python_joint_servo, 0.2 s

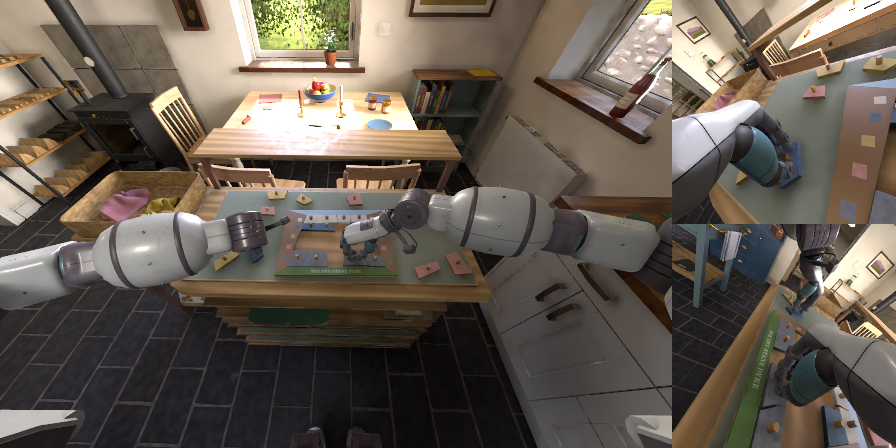R joints 78 52 -90 115 82 -41 -23, 538 -63 55, 3 5 -100, 17 98 5, 0, tips 22 46 153, 33 68 154, 9 66 154. L joints 68 57 -83 123 25 -96 110, 576 276 47, 5 4 -100, -74 -67 -6, 16, tips 22 -39 153, 33 -75 155, 9 -75 155. Torso joints 546. Base. Head 0 49. Camera 136 0 663, 66 0 -75, 0 -100 0
right.servo_j([1.365, 0.907, -1.578, 2.000, 1.436, -0.708, -0.409])
right.gripper.move(0.000)
right.move_thumb(0.022, 0.046, 0.153)
right.move_index(0.033, 0.068, 0.154)
right.move_middle(0.009, 0.066, 0.154)
left.servo_j([1.185, 0.996, -1.451, 2.149, 0.428, -1.670, 1.921])
left.gripper.move(0.016)
left.move_thumb(0.022, -0.039, 0.153)
left.move_index(0.033, -0.075, 0.155)
left.move_middle(0.009, -0.075, 0.155)
torso.move(0.546)
base.move(0.000, 0.000, 0.000)
head.move(0.002, 0.850)

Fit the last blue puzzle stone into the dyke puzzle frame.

right.servo_j([1.358, 0.911, -1.581, 2.001, 1.429, -0.702, -0.411])
right.move_thumb(0.022, 0.050, 0.152)
right.move_index(0.033, 0.065, 0.154)
right.move_middle(0.009, 0.063, 0.153)
left.servo_j([1.181, 0.994, -1.453, 2.145, 0.421, -1.665, 1.923])
left.gripper.move(0.008)
left.move_thumb(0.021, -0.043, 0.153)
left.move_index(0.033, -0.070, 0.155)
left.move_middle(0.009, -0.070, 0.155)
head.move(0.001, 0.848)
